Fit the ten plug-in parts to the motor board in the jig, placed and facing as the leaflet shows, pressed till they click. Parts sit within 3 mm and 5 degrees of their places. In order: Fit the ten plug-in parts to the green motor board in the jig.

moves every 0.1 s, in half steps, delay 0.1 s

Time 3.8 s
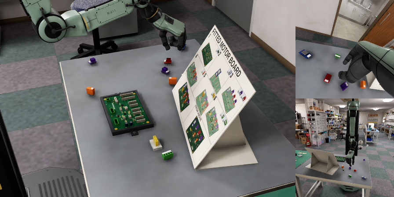C535 R520683600503598519598500482015t519532648i520580650m508553589r487548580e411633548

R516524602506510499500
R518524603506510499500
R519522597504510499500
R517520588504510499500
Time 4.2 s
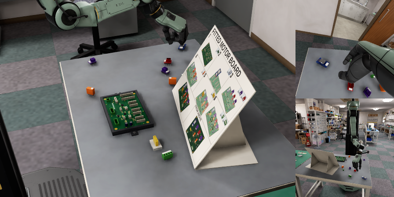C535 R524689623505598522597500475015t519532648i520580650m508553589r487548580e421628561

R514516570502508498500
R510512548502504498500
R505506527502502500500
hold
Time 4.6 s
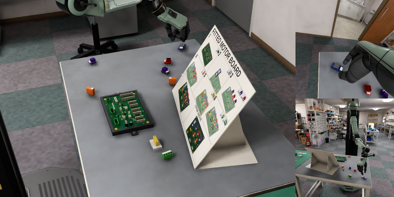C535 R527692637507597523595500470015t519532648i520580650m508553589r487548580e430621573

hold
R500500498
hold
R509506504
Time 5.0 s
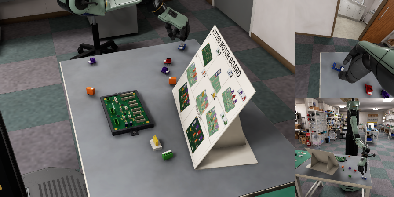C535 R527692638507597523595500470015t519532648i520580650m508553589r487548580e430620574

R522514512500500498500
R526522513
R517530509
R509532504
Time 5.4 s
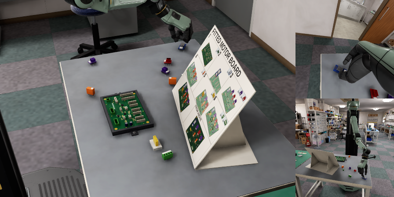C535 R532696640508597523595500470015t519532648i520580650m508553589r487548580e435616577

R504528503
R500518500
R498508500
hold
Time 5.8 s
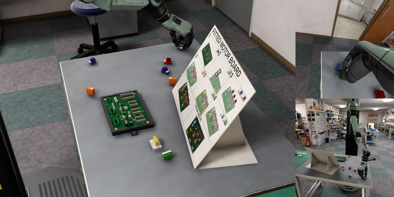C535 R532701640508597523595500470015t519532648i520580650m508553589r487548580e439612580

hold
Rt500502500i500499500
Rt500505500i500496500
hold
Rt500504500i500496500
Rt500504500i500496500
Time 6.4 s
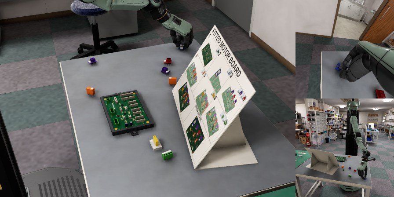C535 R532701640508597523595500470009t519536648i521577650m508552589r487548580e439612580

Rt500504500i500496500
Rt500501500i500498500
Rt501504498i501495498m500500497r500500497
Rt501505498m500500496r500500496
Rt501507498i501494498
Ri501494499m500500496r500500496
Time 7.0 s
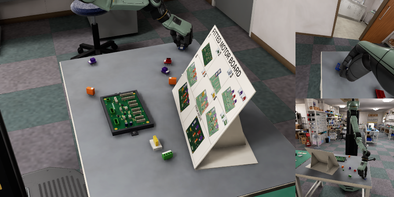C535 R532701640508597523595500470005t520538648i521573649m508553587r487548577e439612580

Rm500500496
Rt500506499r500500497
R500500500m500500496r500501497
R500492500r500501497
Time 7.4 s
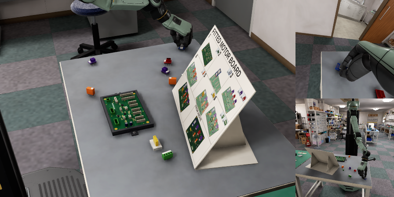C535 R532701640508597523595499470004t520539648i522573650m508553582r487548573e439612580

R500478500t500505499i500495499m500500496r500501497
R500458500t500502499i500498499m500500499r500501499
R498446500m500500501r500501501
R500442500m500500502r500500502
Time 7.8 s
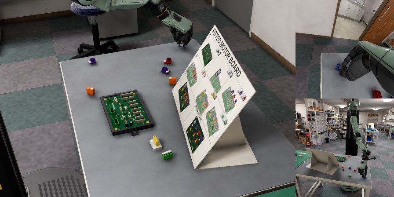C535 R532696640508597523595500470005t519539648i521573650m508553578r487550570e436614578

R500446500t501504499i500497499m500500502
R502458500t501505499i500496499m500500501
R500472500i501495499m500500499r500501499
R500486500
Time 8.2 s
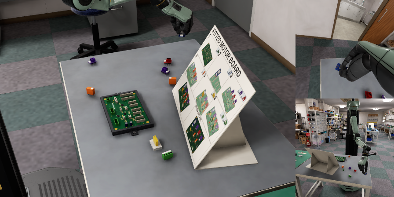C535 R532685640508597523595499470005t520539648i521573650m508553581r487550572e434617576

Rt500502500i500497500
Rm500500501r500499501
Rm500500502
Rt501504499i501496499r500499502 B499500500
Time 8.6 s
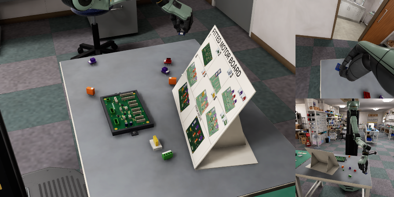C535 R532683640508597523595500470005t519539648i521573650m508553580r487550571e433617576

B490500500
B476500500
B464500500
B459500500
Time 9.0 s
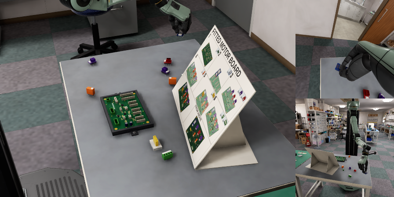C535 R529684639507597523595500470004t520539648i522573650m508553581r487549573e429617574

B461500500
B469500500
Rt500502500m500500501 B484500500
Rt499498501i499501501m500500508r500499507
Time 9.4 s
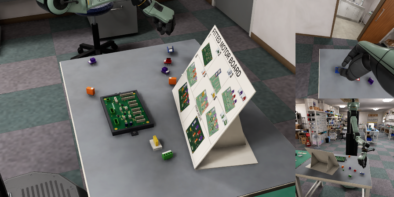C535 R512682632508597523595499470000t520542648i522569649m508553581r487549573e414617568

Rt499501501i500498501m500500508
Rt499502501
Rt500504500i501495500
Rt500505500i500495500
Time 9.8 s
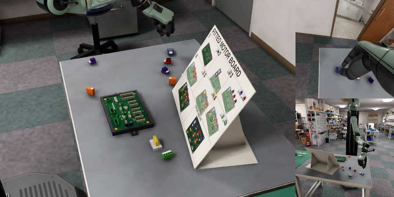C535 R512684632508597523595500470000t519543649i522568650m508553589r487548579e413617568

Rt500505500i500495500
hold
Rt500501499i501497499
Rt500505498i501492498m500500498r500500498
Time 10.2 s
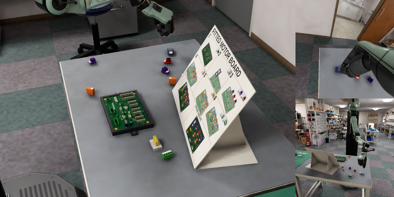C535 R512683632508597523595500470000t519547649i522564651m508553589r487548580e413617568

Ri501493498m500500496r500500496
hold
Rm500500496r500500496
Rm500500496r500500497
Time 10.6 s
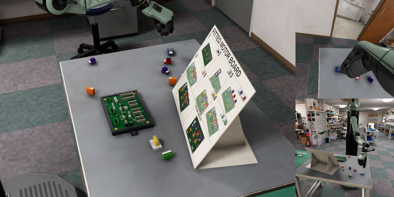C535 R512683632508597523595500470000t519547648i522562650m508553586r487549576e413617568

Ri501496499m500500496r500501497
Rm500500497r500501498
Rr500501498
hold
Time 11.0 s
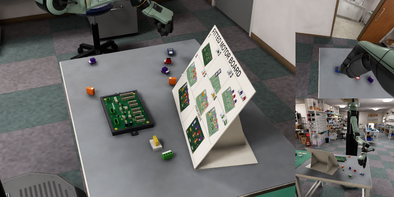C535 R512683632508597523595500470000t519547648i523562650m508553581r487549573e413617568

hold
Rt501504499
hold
R503508494498492502500t500502499i500499500m500500501r500500501
R506520487491480503500t500494500i499509501m500500504r500499504
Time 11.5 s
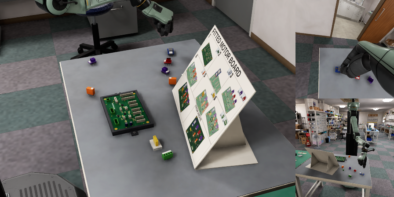C535 R512683632507597523596500471000t520547649i523562650m508553581r487550571e413617568

R511528482487470502500t500486500i498518501m500500507r500499507
R512532480487466502500t500485500i497523501m500500507r500499507
R510530479489470502500i498515499m500500505
R507522485492478501500i499505499
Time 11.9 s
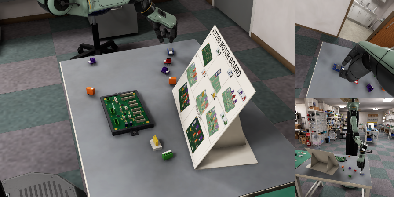C535 R514690628501599515600500492014t519533649i521580652m508553588r487548579e415617566

R505510493496488499500t500499500
R500504498
Rt500501500
hold
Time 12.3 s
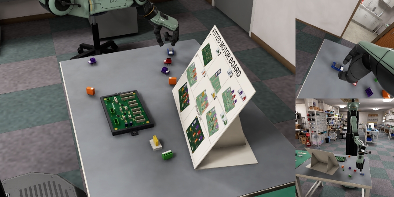C535 R514692626500599512600500500017t519531649i520582651m508553590r487548580e417616565

hold
R509506506
R522516516500498500500
R523524518
R514530513
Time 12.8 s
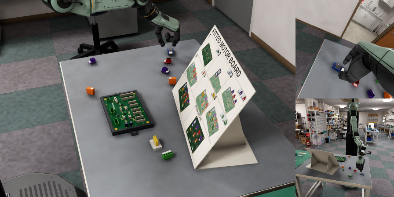C535 R517694628500599512600500501016t519532648i520582651m508553590r487548580e420613567

R507530505
R502526502
R500518500
R500508500
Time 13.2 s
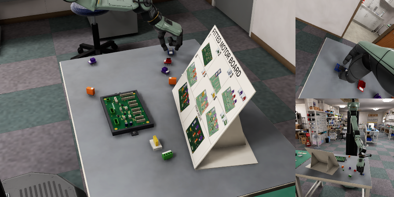C535 R519700630500599512600500501016t519532648i520582651m508553590r487548580e426606572

R500502500
hold
Ri500498499
Rt500503500i500494499
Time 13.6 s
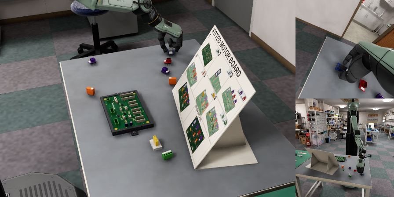C535 R519701630500599512600500501016t519532648i520582651m508553590r487548580e427605572

Rt500504500
Rt500504500i500497500
Rt500504500i500497500
Rt500504500
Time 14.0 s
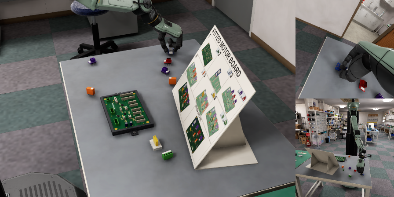C535 R519701630500599512600500501010t520535649i521576650m508553590r487548580e427605572

Rt500499500i501496500
Rt500502499i500498499
Rt501506498i501495498m500500497r500500497
Rm500499496r500500496
Rt500506499
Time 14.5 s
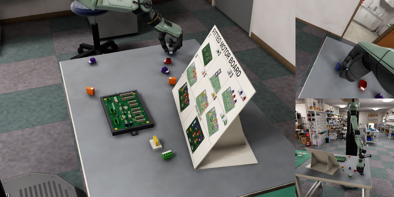C535 R519701630500599512600500501007t520537648i521573649m508553589r487548579e427605572

Ri500495499m500500496r500500497
Rt500505499m500500496r500500497
Ri501495499m500500496r500500497
R500492500t501506499m500500496r500500497
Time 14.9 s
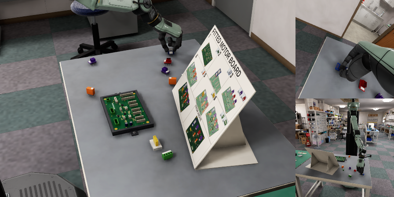C535 R519701630500599512600500501005t520538648i521572649m508552584r487549574e427605572

R500480500m500500496r500501497
R500460500m500500496r500501497
R498442498
R494438489500504500500i500494499m500501498r500501498
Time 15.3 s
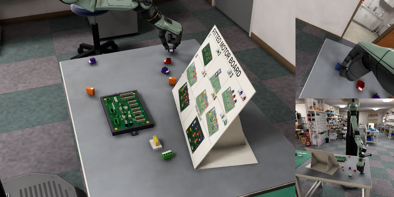C535 R519697630500599512600500501004t520539648i522572649m508552579r487549570e424609570

R487444471498510500500
R478454453500518500500
R465474433500528500500t500507498i501493498m500501499r499502499
R456492415500536502500
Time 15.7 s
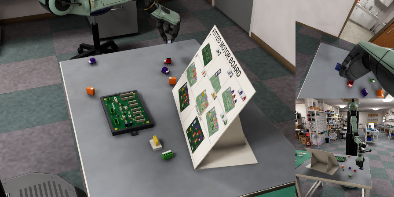C535 R516684624502599513600499493005t520539648i521572650m508553577r487550569e415618564

R454500406498540502500
R456502405498540500500
R456502407498540500500
R454502406498540502500
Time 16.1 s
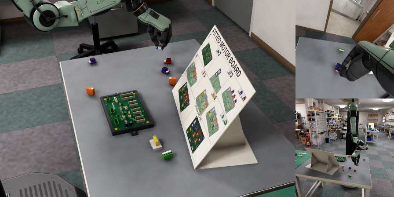C535 R506683605505599512594499466005t519539648i521572650m508554576r486552568e403627554

R454502406498540502500
R454502406498540502500
R454502406498540502500
R456502407498540500500
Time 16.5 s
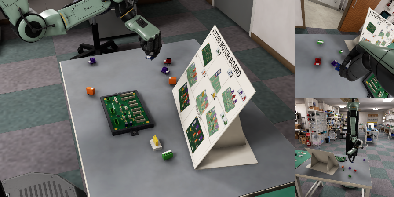C535 R496683584508599510580500439005t519539648i521572650m508554576r486552568e393632545

R456502407498540500500
R454502406498540502500
R454502406498540502500
R456504407498540502500
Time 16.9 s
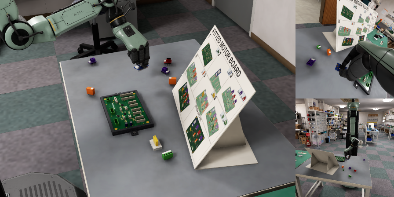C535 R485683564511599507558500419005t519539648i521572650m508554576r486552568e384634538

R457506409498538502500
R462516418498534500500
R472536440498526500500
R482550464498516502500t502507498
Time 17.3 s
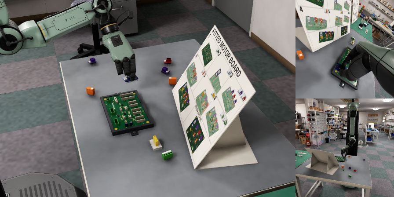C535 R476684545513599504534500406005t519539648i521572650m508554576r486552568e377636533

R493548484498508502500
R499536496
R500518500
hold
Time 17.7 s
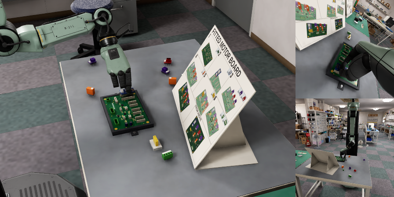C535 R473694540512599502526499404005t520539648i521572650m508554576r486552568e376636532

hold
hold
R498498498498498498500
R496498497497498495500
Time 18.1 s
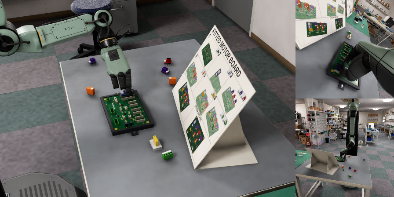C535 R473695540512599502526499404005t520539648i521572650m508554576r486552568e376636532

R496500497497498495500
hold
R500500500
hold
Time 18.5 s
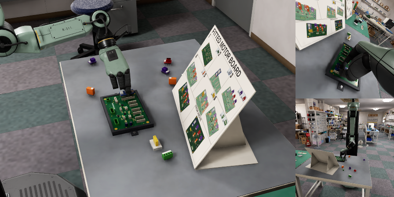C535 R473694539515599500528496404005t520539648i521572650m508554576r486552568e374636531

hold
R500502500
R500504500
R500506500500502502500
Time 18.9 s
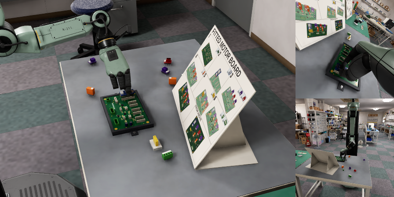C535 R473695540515599500528496404005t520539648i521572650m508554576r486552568e374636531

R500506500
R500510500
R500514500
R498518500
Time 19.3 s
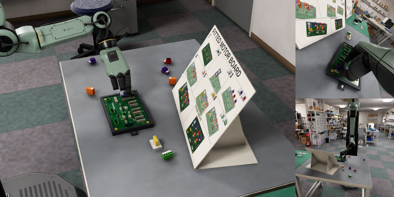C535 R473696540514599500527496404005t520539648i521572650m508554576r486552568e375636532

R496524499
R496526499
R496522499
R498514500
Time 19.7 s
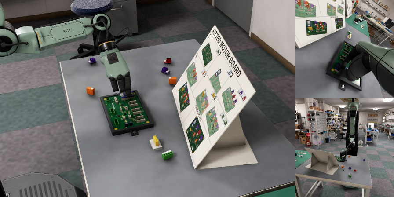C535 R473698540515599500527496404004t520539648i521571650m508554576r486552568e375636532

R498508500
hold
hold
R498508500
